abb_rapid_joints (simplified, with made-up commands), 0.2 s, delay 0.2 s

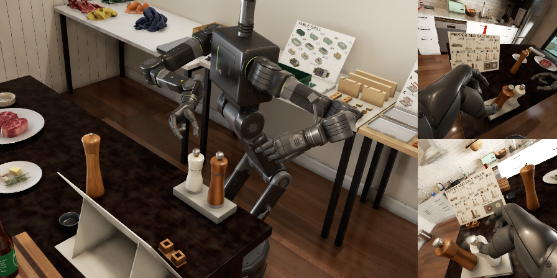R joints 71 -6 -86 100 13 -60 139, 365 315 230, -2 89 -45, 100 2 0, 27, tips 15 18 124, 15 76 126, 6 44 74, -10 41 66, -22 40 59. L joints 107 116 -82 79 132 -86 1, 235 599 320, 18 -75 -64, -97 -24 0, 27, tips 15 -18 124, 15 -75 125, 6 -43 74, -10 -41 66, -21 -39 59. Torso joints 385. Base. Camera 941 1566 1056, -40 -76 -52, -90 43 7
T_ROB_R: MoveAbsJ [71.4,-6.3,-85.9,99.5,13.0,-59.8,138.9], v10, fine, tool0;
T_ROB_R: g_MoveTo 26.8;
T_ROB_R: Set_thumb [15.2,18.1,124.1];
T_ROB_R: Set_index [15.3,76.0,125.6];
T_ROB_R: Set_middle [5.8,43.9,73.7];
T_ROB_R: Set_ring [-9.9,40.6,66.4];
T_ROB_R: Set_little [-21.8,39.6,59.4];
T_ROB_L: MoveAbsJ [107.3,115.6,-82.3,78.6,132.0,-86.0,0.9], v10, fine, tool0;
T_ROB_L: g_MoveTo 26.5;
T_ROB_L: Set_thumb [15.1,-17.7,124.0];
T_ROB_L: Set_index [15.1,-75.2,125.0];
T_ROB_L: Set_middle [6.2,-43.3,73.9];
T_ROB_L: Set_ring [-10.1,-40.6,66.2];
T_ROB_L: Set_little [-21.2,-39.5,59.3];
Set_torso [384.9];
Set_base [0.0,0.0,0.0];

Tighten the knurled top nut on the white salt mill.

T_ROB_R: MoveAbsJ [85.9,6.2,-83.9,109.0,35.6,-60.3,128.9], v300, fine, tool0;
T_ROB_R: g_MoveTo 27.1;
T_ROB_R: Set_thumb [15.4,17.8,124.1];
T_ROB_R: Set_index [15.1,75.6,125.4];
T_ROB_R: Set_middle [5.8,44.0,73.3];
T_ROB_R: Set_ring [-9.9,40.6,66.5];
T_ROB_R: Set_little [-21.6,39.6,59.5];
T_ROB_L: MoveAbsJ [107.3,115.6,-82.4,78.5,132.0,-86.0,0.9], v10, fine, tool0;
T_ROB_L: g_MoveTo 26.9;
T_ROB_L: Set_thumb [15.2,-17.1,123.7];
T_ROB_L: Set_index [15.1,-75.0,125.0];
T_ROB_L: Set_middle [6.2,-43.4,73.6];
T_ROB_L: Set_ring [-10.2,-40.6,66.4];
T_ROB_L: Set_little [-20.9,-39.5,59.3];
Set_base [0.0,-0.1,0.0];
